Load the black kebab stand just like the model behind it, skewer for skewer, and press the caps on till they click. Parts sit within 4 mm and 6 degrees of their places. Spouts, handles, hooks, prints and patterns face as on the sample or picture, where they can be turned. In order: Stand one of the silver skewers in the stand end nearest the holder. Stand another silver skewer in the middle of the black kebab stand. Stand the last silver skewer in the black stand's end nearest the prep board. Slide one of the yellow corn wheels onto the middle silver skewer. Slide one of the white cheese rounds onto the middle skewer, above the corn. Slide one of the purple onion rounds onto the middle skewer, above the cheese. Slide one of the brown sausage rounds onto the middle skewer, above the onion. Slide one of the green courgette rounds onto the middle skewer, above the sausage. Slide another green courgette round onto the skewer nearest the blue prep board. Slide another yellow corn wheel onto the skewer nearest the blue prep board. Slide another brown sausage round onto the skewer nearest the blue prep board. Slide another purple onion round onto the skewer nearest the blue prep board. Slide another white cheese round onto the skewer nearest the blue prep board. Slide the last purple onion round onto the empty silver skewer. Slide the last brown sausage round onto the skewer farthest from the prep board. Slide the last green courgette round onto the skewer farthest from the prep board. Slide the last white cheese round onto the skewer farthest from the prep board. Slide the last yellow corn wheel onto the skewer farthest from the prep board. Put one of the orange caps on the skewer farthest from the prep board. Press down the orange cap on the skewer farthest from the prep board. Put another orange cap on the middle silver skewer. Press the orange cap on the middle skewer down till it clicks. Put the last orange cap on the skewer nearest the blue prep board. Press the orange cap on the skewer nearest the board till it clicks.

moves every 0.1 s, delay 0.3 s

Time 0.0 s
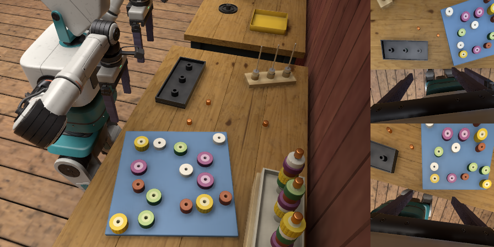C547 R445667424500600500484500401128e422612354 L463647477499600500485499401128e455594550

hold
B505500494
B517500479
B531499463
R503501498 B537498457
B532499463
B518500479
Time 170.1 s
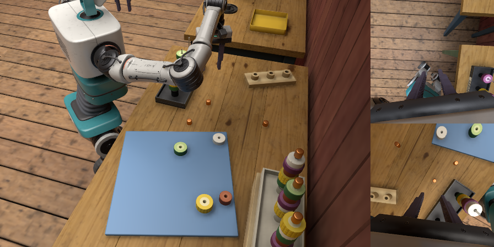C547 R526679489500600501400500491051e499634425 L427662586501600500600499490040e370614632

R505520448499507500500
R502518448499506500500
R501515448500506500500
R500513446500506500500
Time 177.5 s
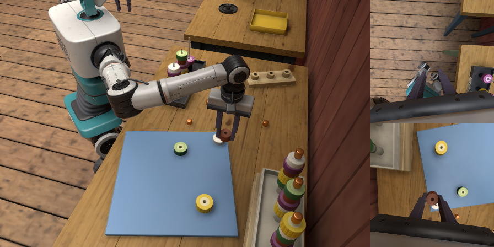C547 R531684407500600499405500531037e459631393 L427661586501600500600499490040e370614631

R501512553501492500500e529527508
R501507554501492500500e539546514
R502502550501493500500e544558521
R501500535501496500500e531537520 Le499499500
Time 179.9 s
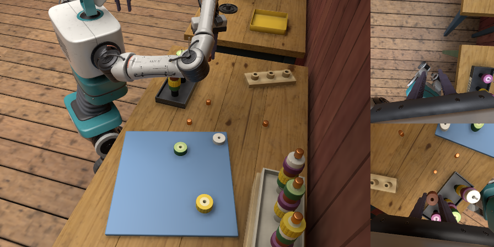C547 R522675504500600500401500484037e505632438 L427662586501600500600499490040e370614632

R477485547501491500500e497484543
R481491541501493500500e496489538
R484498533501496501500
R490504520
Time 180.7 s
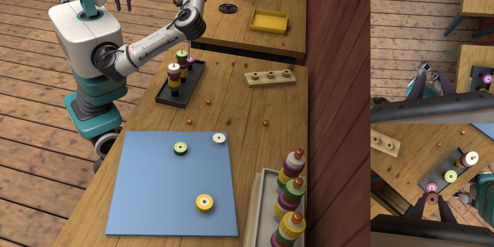C547 R503664541500600500406500465037e503617469 L427662586501600500600499490040e370614631

R500501500
hold
hold
R500507500
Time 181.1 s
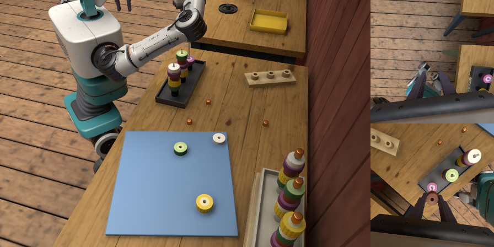C547 R503667542500600501406500465037e504618469 L427661586501600500600499490040e370614632

R500514501
R500519501
R500522500
R500527500
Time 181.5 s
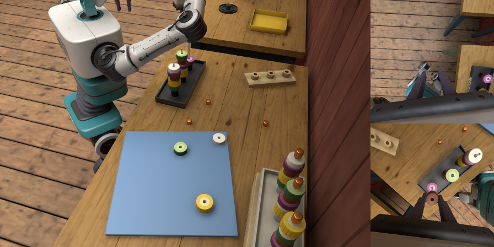C547 R503668542500600501406500465037e504618468 L427661586501600500600499490040e370614632

R500533500
R500535500
R500536500
R500535500e504511500
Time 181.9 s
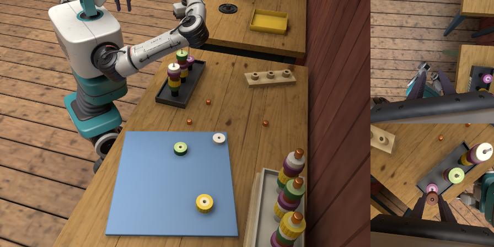C547 R503679542500600501406500465037e506623468 L426661586501600500600499490040e370614632

R500533500
R500526500
R500519500
R500510500
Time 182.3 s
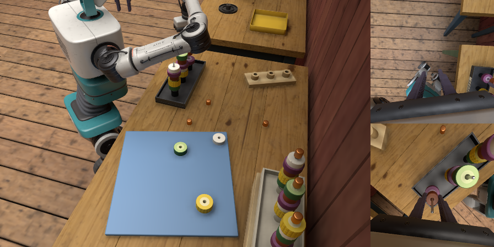C547 R503694542500600500406500465037e508628467 L427662586501600500600499490040e370614632

hold
hold
R500504500499500500500
hold
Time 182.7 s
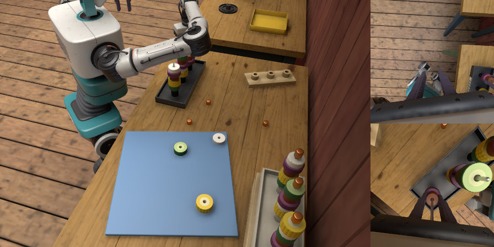C547 R503700542500600501406500465037e509631467 L426661586501600500600499490040e370614632

hold
R500502499500500500511
R500501499500500500515
hold
hold
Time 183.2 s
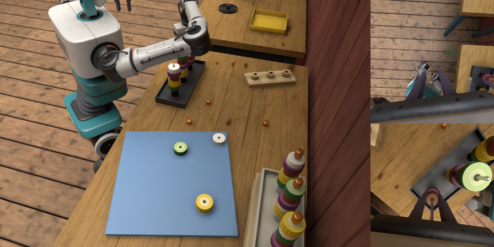C547 R503700542500600500406500465037e509631467 L426662586501600500600499490040e370614632

hold
R500497501
R500487501
R500475500
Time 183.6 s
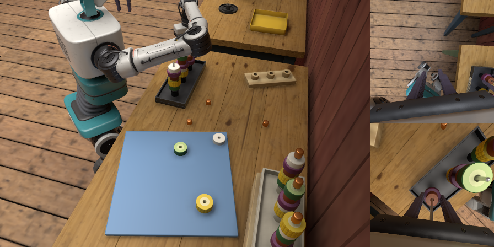C547 R503700542500600500406500465052e509631467 L427662586501600500600499490040e370614632

R500461500
R500451499500500500508
R500446498
R501448493e490477499
